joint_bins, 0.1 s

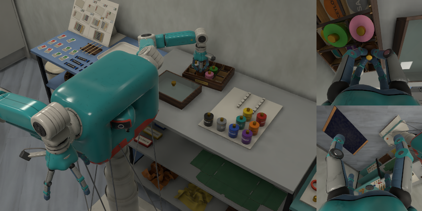R joints 9 146 3 85 -34 102 92, 309 -459 1306, 0 0 -100, 0 100 0, 126, tips 0 -73 123, 72 0 123, 0 72 123, -72 0 123. L joints -54 48 58 99 -108 93 -92, 16 709 882, 2 1 -100, 61 -79 0, 16, tips 0 15 123, 15 0 124, 0 -14 123, -14 0 123. Torso joints 453. Base. Camera 916 -810 2109, -48 59 -65, 80 60 -3

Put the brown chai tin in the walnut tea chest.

128 128 128 128 128 128 128 255 128 128 128 128 128 128 128 128 128 128 128 128 128 129 130 130 129 130 130 54 128 130 128 130 128 128 128 125 128 126 128 128 128 128 128 128
